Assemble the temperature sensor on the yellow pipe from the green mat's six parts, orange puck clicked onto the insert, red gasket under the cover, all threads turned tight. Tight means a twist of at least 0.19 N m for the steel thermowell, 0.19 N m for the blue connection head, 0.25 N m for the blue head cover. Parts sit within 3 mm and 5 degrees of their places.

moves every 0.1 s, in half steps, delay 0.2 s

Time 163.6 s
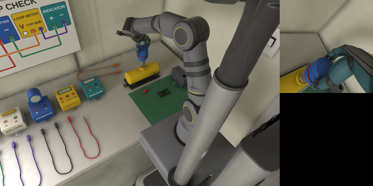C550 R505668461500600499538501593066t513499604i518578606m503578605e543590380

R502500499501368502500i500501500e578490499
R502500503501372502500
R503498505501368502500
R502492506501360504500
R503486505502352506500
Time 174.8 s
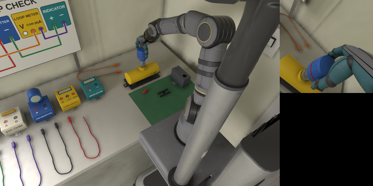C550 R504671459504600499427503568065t513500604i517578605m504578606e565592385

R507488507499348508500
R508494504499348506500
R508500504497348502500
R507502503496358501500t500505500i500495500m500495500
R504504499496378501500
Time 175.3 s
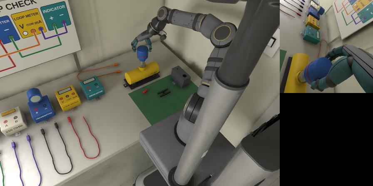C550 R505669460501600502404501473065t513500604i517578605m504578606e574615405

R503504498496410501500t500505500i500495500
R503502498497446500500t500505500i500495500m500495500
R503502498t500505500i500495500m500495500
Rt500501500i500499500m500500499
Rt500506500i500496500m500499499
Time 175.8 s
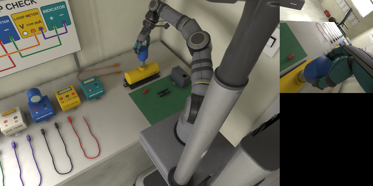C550 R505669460499600501434500425055t513505604i517573605m503572606e557626413

Rt501513499i500492500m500497499
R502500499499502498500t501518499i500489500m500494500
R500500500499520498500
R500500500500542500500t501518498i500488499m501493499e555484490
R500500500500576500500
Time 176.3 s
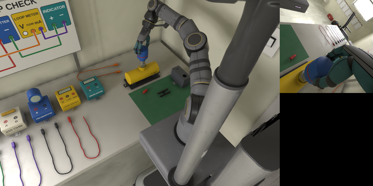C550 R505669460500600500432500426052t512507604i517572605m503572605e557626413

R500500500501606502500t502518498
R500498500500626503500
R499500498500636503500
R499500498500640503500
R499500498500642503500
